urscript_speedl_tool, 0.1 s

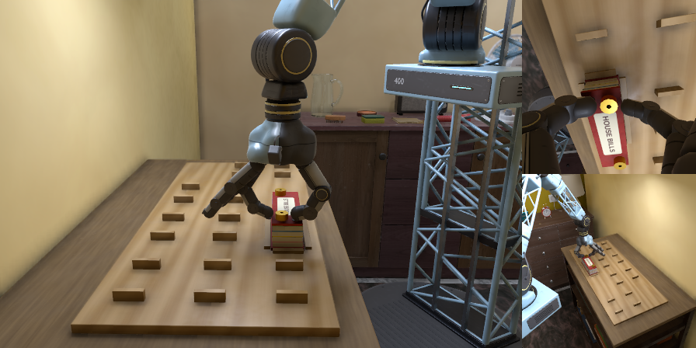R 36 296 730, 0 100 1, -97 0 23, 30, tips 0 -28 158, 30 124 157, 0 26 160, -30 122 159. Base. Camera 367, 0 28 96, 100 0 0

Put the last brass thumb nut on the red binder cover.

speedl(in_tool([0.000, 0.000, 0.000, -0.04, -0.02, -1.92]), a=5)
rq_move(204)
set_thumb([0.000, 0.000, 0.000])
set_index([0.000, 0.000, 0.000])
set_middle([0.000, 0.000, 0.000])
set_ring([0.000, 0.000, 0.000])
set_base([0.000, 0.000, 0.00])
